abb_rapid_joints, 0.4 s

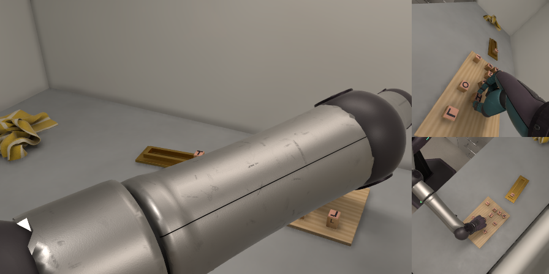R joints 30 89 49 31 -15 74 -101, 694 -91 40, 1 -1 -100, 11 99 -1, 9, tips 15 29 125, 15 63 125, 7 43 73, -10 40 65, -22 39 59. Torso joints 742. Base. Camera -42 -206 589, 78 38 -50, 43 -90 -2
MoveAbsJ [29.7,89.1,49.3,31.2,-14.8,74.0,-101.2], vmax, fine, tool0;
g_MoveTo 9.0;
Set_thumb [14.9,29.2,124.6];
Set_index [15.2,63.0,125.4];
Set_middle [6.5,43.4,73.0];
Set_ring [-9.8,40.3,64.5];
Set_little [-21.6,39.2,58.5];
Set_torso [741.7];
Set_base [0.0,0.0,0.0];

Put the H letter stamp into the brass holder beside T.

MoveAbsJ [30.7,86.5,49.5,34.0,-14.3,73.5,-99.2], vmax, fine, tool0;
g_MoveTo 0.0;
Set_thumb [15.8,38.2,121.8];
Set_index [16.0,54.6,123.4];
Set_middle [6.6,43.5,68.9];
Set_ring [-9.8,40.3,60.6];
Set_little [-20.7,39.8,54.6];
Set_base [-0.1,-0.1,0.0];
